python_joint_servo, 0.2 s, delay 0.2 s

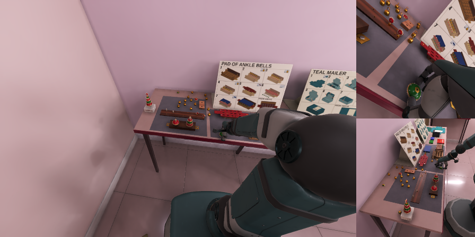R joints 15 -1 141 4 0, 451 -92 -4, 0 0 -100, 96 -27 0, 19, tips 17 23 107, 17 69 108, 7 44 67. Torso joints 476. Base. Camera 21 173 579, 70 0 -71, 0 -100 0
arm.servo_j([0.270, -0.022, 2.453, 0.069, 0.004])
arm.gripper.move(0.019)
arm.move_thumb(0.017, 0.023, 0.107)
arm.move_index(0.017, 0.069, 0.108)
arm.move_middle(0.007, 0.044, 0.067)
torso.move(0.476)
base.move(0.000, 0.000, 0.000)

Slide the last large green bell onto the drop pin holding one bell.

arm.servo_j([0.252, -0.108, 2.410, 0.196, 0.002])
arm.gripper.move(0.004)
arm.move_thumb(0.017, 0.027, 0.106)
arm.move_index(0.018, 0.063, 0.106)
arm.move_middle(0.007, 0.044, 0.064)
